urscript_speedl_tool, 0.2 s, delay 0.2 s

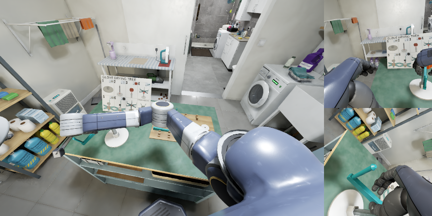R -356 470 324, 16 92 37, -91 -1 42, 21, tips 15 29 124, 24 65 126, 7 65 125, -10 41 63, -21 39 59. L -543 363 159, 43 80 42, 28 32 -90, 96, tips 15 12 123, 21 -106 124, 4 -106 125, -13 -107 122, -28 -104 102. Base. Camera 1532, 0 69 73, 100 0 0

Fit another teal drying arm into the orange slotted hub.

speedl(in_tool([-0.111, -0.097, -0.017, -0.23, 0.12, -0.57]), a=5) # right
rq_move(199) # right
set_thumb([0.000, 0.000, 0.000]) # right
set_index([0.000, 0.000, 0.000]) # right
set_middle([0.000, 0.000, 0.000]) # right
set_ring([0.000, 0.000, 0.008]) # right
set_little([0.000, 0.000, 0.000]) # right
speedl(in_tool([0.000, 0.000, 0.000, 0.00, 0.00, 0.00]), a=5) # left
rq_move(0) # left
set_thumb([0.000, 0.000, 0.000]) # left
set_index([0.000, 0.000, 0.000]) # left
set_middle([0.000, 0.000, 0.000]) # left
set_ring([0.000, 0.000, 0.000]) # left
set_little([0.000, 0.000, 0.000]) # left
set_base([0.000, 0.000, 0.00])
